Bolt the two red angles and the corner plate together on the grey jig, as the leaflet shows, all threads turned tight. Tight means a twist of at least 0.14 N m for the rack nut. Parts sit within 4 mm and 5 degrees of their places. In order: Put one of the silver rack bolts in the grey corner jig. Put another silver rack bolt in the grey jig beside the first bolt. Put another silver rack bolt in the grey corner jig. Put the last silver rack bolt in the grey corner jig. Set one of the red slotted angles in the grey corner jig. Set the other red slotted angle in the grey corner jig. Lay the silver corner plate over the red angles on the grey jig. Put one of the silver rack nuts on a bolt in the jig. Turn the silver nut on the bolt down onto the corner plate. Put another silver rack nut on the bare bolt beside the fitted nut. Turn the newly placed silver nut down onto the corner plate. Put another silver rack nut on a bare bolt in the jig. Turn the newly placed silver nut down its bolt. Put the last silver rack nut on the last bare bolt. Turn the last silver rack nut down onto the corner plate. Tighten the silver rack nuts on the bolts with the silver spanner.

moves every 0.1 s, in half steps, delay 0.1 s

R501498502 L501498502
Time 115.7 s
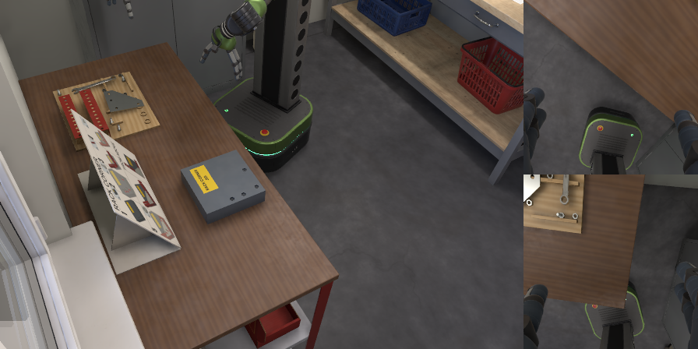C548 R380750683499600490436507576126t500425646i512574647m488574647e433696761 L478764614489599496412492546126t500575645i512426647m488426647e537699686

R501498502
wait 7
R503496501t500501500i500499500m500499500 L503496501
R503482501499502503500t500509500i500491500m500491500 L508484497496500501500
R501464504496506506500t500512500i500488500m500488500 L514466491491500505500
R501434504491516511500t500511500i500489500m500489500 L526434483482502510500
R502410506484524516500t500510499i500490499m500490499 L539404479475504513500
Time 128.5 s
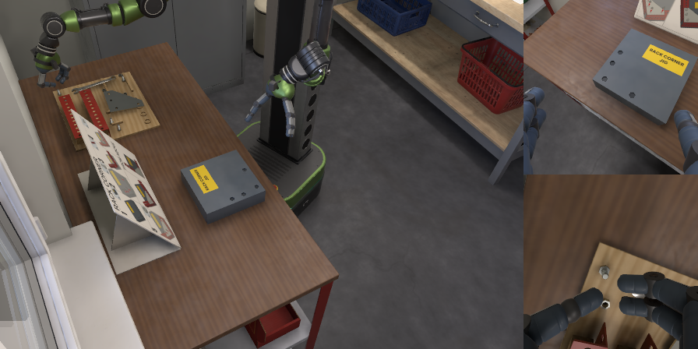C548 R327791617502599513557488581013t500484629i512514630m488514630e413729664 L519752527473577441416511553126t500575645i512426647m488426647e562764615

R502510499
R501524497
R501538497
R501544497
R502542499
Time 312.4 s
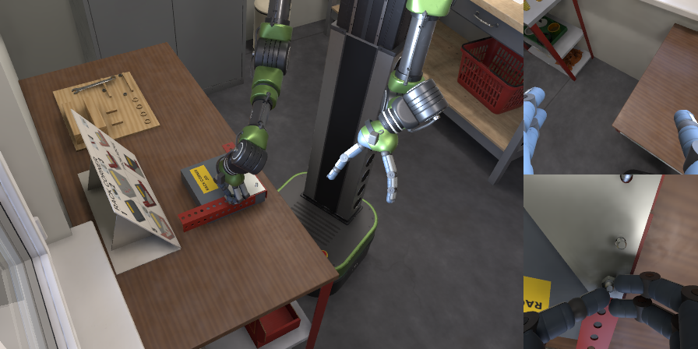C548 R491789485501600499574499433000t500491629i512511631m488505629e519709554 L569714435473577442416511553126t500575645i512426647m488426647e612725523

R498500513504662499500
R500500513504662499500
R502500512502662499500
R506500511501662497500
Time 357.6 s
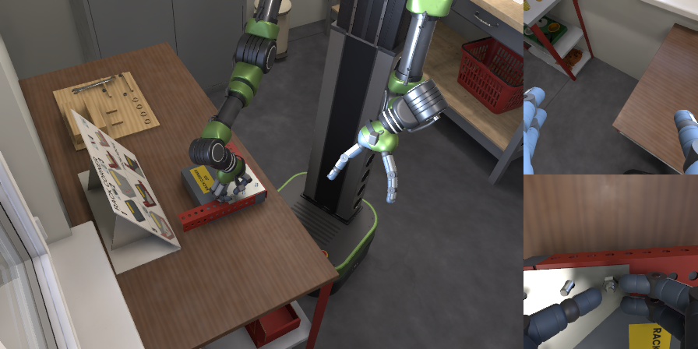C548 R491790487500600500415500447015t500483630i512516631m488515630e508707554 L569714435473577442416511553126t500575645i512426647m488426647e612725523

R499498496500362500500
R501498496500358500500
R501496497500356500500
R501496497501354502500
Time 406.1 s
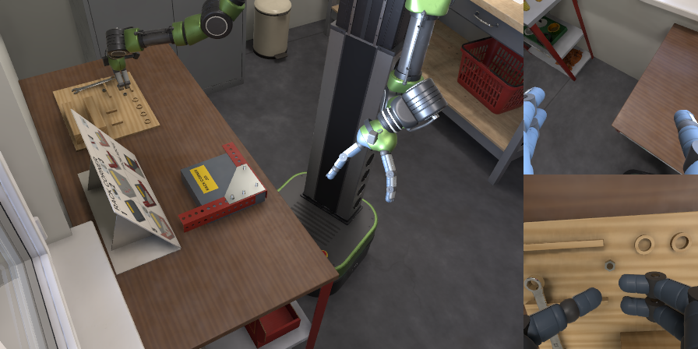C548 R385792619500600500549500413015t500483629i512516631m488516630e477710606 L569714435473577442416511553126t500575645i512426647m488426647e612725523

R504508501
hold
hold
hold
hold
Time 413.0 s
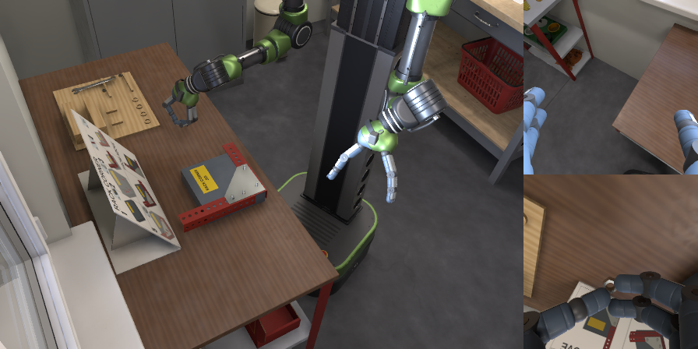C548 R444778554468593480586519453000t500491628i512512631m488504628e540726616 L569714435473577442416511553126t500575645i512426647m488426647e612725523

hold
R499500504
hold
hold
R501500502
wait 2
R501494502t500503499i500493496 L501494502
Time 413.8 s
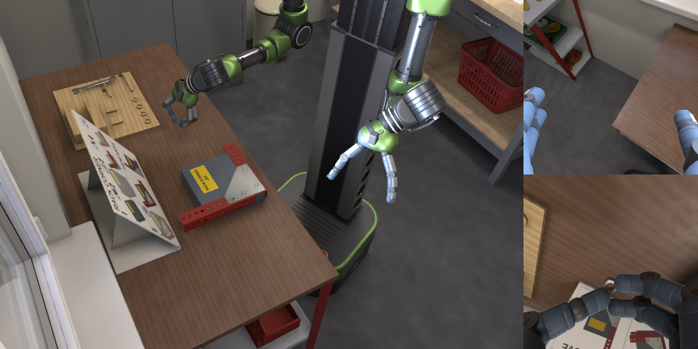C548 R444778554468593480586519453000t500491628i512512631m488504628e540726616 L569714435473577442416511553126t500575645i512426647m488426647e612725523

R501482502e497484499 L501482502e500484500
R501464502e497466499 L501464502e500466500
R501448502e497450499 L501448502e500450500
R503440501t500505497i500494497m500499500e497442499 L501440504e500442500
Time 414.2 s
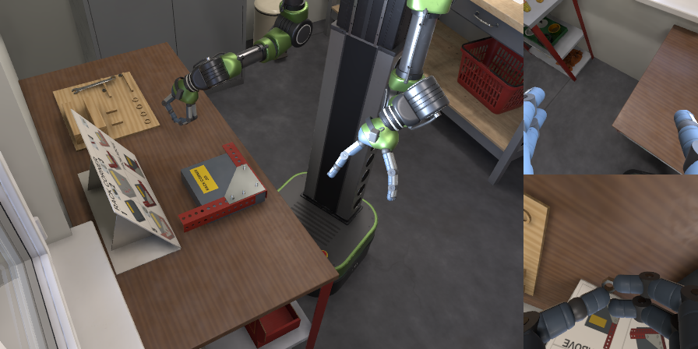C548 R444775554468593480586519453000t500490629i512511631m488504628e540724616 L569711435473577442416511553126t500575645i512426647m488426647e612724522

R503446501e497444499 L501446504e501444502
R503462501e497458499 L501460504e501458502
R501480502
hold
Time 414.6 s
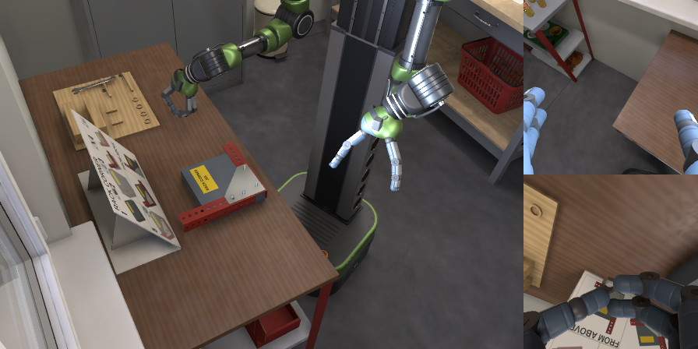C548 R444768554468593480586519453000t500490629i512511631m488504628e540716616 L569704435473577442416511553126t500575645i512426647m488426647e612715523

hold
hold
R510488492502498499500
R520482479502496499500 L503498501
R545478451504492499500
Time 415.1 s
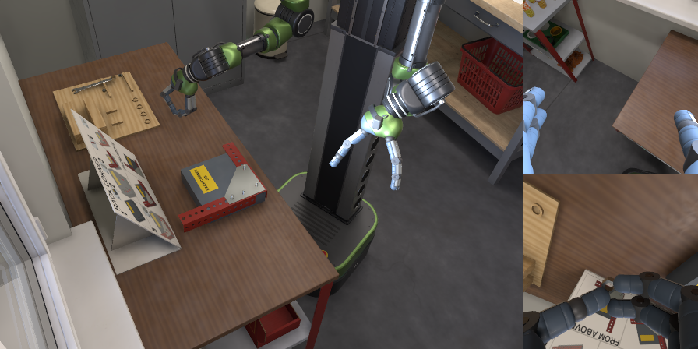C548 R444767554468593480586519453000t500490629i512511631m488503628e540715616 L569703435473577442416511553126t500575645i512426647m488426647e612714523

R567480427504488499500
R585484407502482499500
R594490395498478501500
R599496391494472502500
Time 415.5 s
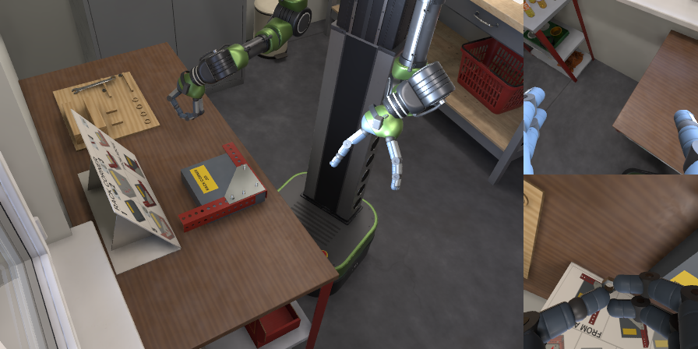C548 R452764545470593480589520458000t500490629i512511631m488503628e538715617 L569703435473577442416511553126t500575645i512426647m488426647e612714523

R601498391492470501500
R602500388493468498500
R602498388496466495500
R601498386503466491500
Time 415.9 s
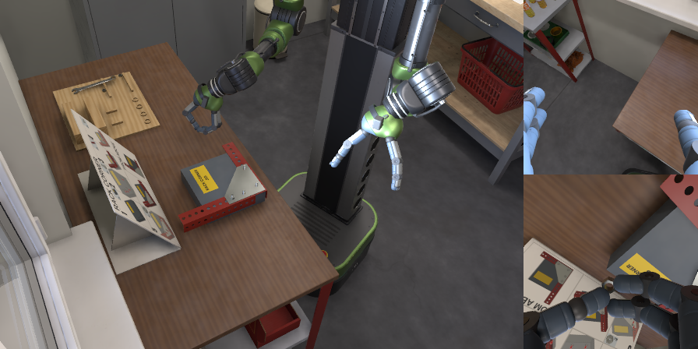C548 R467764528472592474593520471000t500490629i512511631m488503628e534715617 L569703435473577442416511553126t500575645i512426647m488426647e612714523

R601498386511466488500
R598500388522468484500
R596504390530470482500
R591512392537472479500
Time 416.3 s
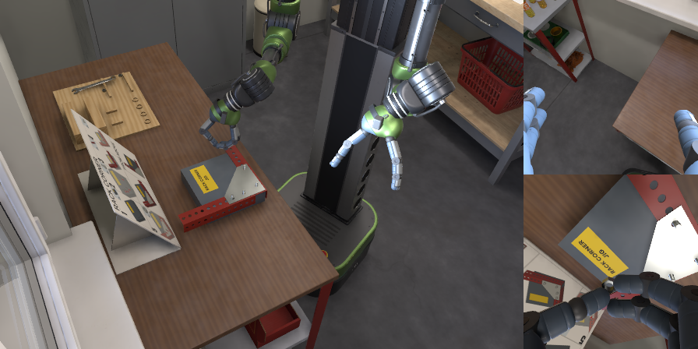C548 R480764513480594472598517486000t500490629i512511631m488503628e530715608 L569703435473577442416511553126t500575645i512426647m488426647e612714523

R588528397539474479500
R575554410537476479500
R562578427532480483500
R544582454523484486500
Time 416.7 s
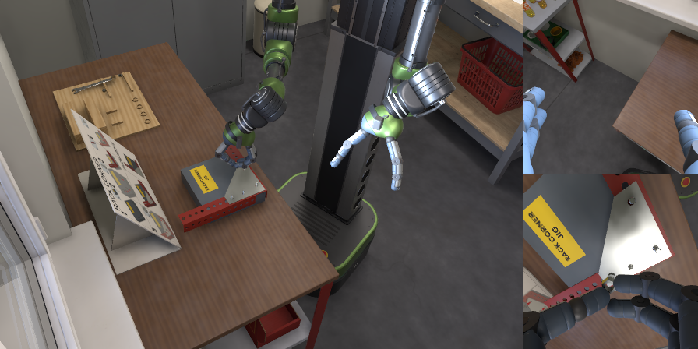C548 R496768495493599491600507504000t500490629i512511631m488503628e528713587 L569703435473577442416511553126t500575645i512426647m488426647e612714523

R525570475514490491500
R512546492506494494500
hold
hold
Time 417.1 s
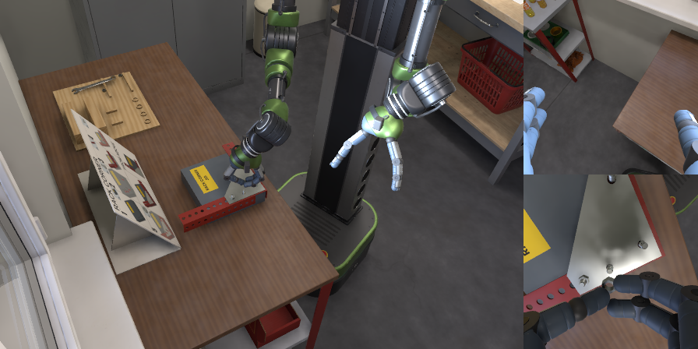C548 R502780489499600502599500512000t500490629i512511631m488503628e527710576 L569703435473577442416511553126t500575645i512426647m488426647e612714523

hold
Rt500506496i500495498
hold
R499500503498500501500
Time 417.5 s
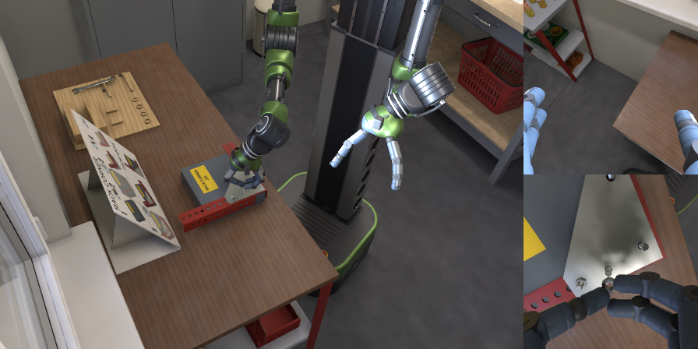C548 R502781489500600502599499512000t500491629i512511631m488503628e527710575 L569703435473577442416511553126t500575645i512426647m488426647e612714523

R499510503495500504500
R499520503490500509500
R499528504
R499528503t500504498i500493496
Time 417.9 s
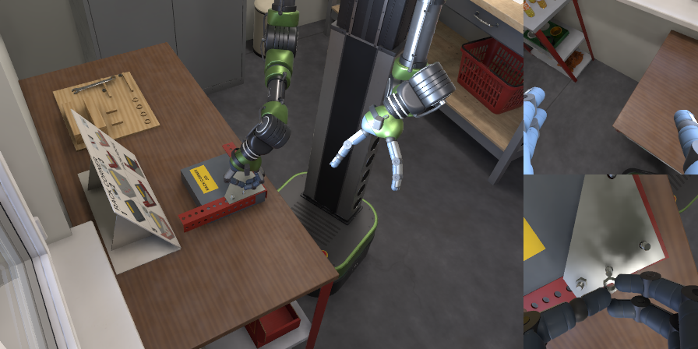C548 R502782489499600500599501512000t500491628i512512632m488503628e527710576 L569703435473577442416511553126t500575645i512426647m488426647e612714523

R499520503
R499512503498500501500
hold
hold
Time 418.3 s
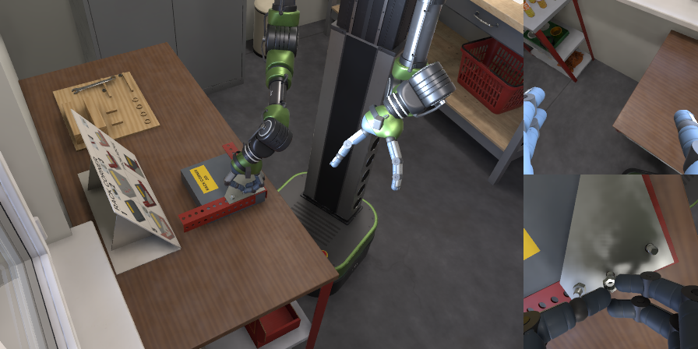C548 R501786489496600498599504512000t500491628i512512632m488503628e528710576 L569703435473577442416511553126t500575645i512426647m488426647e612714523

hold
hold
R501500502
R501502502
R501504502
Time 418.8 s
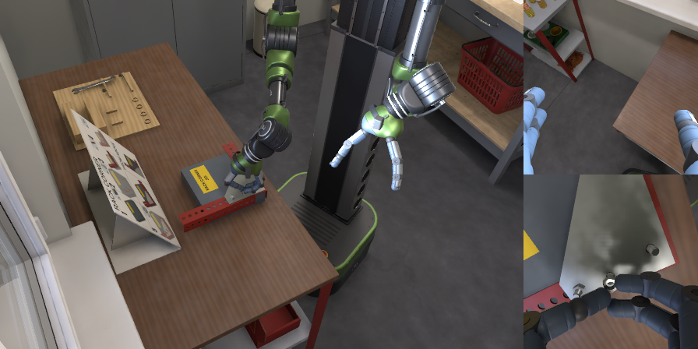C548 R501786489496600497599504512000t500491628i512512632m488503628e528710577 L569703435473577442416511553126t500575645i512426647m488426647e612714523

hold
R501504502
hold
R501502504
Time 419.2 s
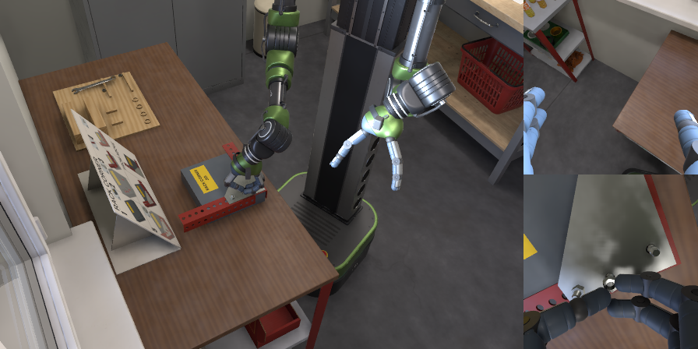C548 R501787489496600497599504512000t500491628i512512632m488503628e528710576 L569703435473577442416511553126t500575645i512426647m488426647e612714523

hold
hold
hold
R499502503
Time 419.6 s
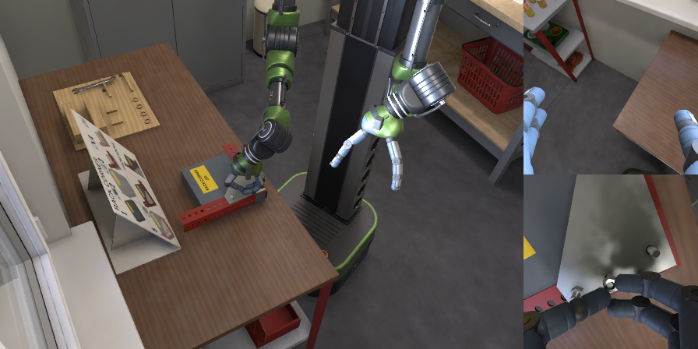C548 R502787489496600497599504512000t500491628i512512632m488503628e528710577 L569703435473577442416511553126t500575645i512426647m488426647e612714523

R499504503
R499508503
R499508503
R501508502
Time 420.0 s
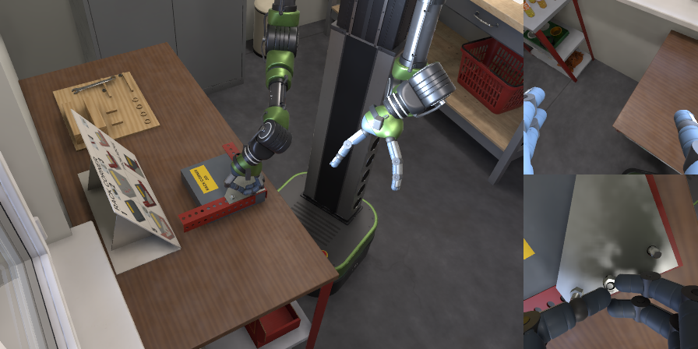C548 R501788489496600497599504512000t500491628i512512632m488503628e528710576 L569703435473577442416511553126t500575645i512426647m488426647e612714523

R501508502
hold
hold
hold
